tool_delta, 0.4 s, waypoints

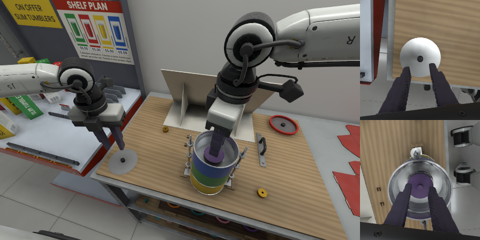R 99 327 230, 0 100 0, -50 0 -87, 32. L -222 415 293, 0 100 0, 100 0 0, 36. Base. Head 13 45. Camera 532, 0 71 71, 100 0 0

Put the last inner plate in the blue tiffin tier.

R563480450501501501500 L500500550500500500500 B500500500
